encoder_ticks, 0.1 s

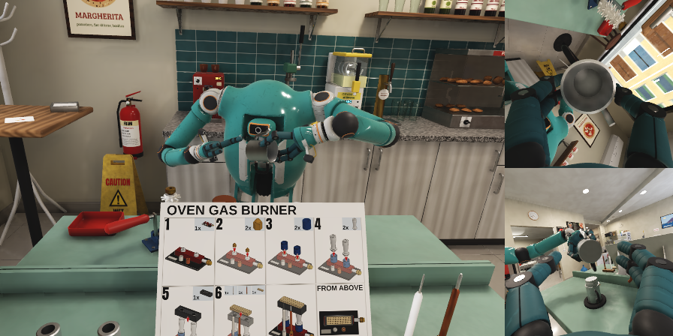R joints 11 42 -21 132 -8 7 150, 400 -83 252, 56 72 41, 82 -56 -14, 82, tips 0 -50 145, 12 49 147, -12 49 146. L joints 72 58 -43 88 -45 68 -17, 487 63 269, -12 -90 -42, 63 -40 67, 59, tips 0 38 145, 12 -38 147, -12 -37 146. Torso joints 479. Base. Camera 1465 152 570, -93 -13 -35, -15 99 4
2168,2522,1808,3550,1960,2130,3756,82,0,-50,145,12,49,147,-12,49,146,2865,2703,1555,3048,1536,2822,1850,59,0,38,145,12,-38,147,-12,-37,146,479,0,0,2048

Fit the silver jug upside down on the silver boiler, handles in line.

2168,2521,1808,3550,1959,2130,3756,82,0,-50,145,12,49,147,-12,49,146,2822,2645,1585,3054,1567,2800,1781,44,0,20,141,12,-23,144,-12,-23,144,479,0,0,2048
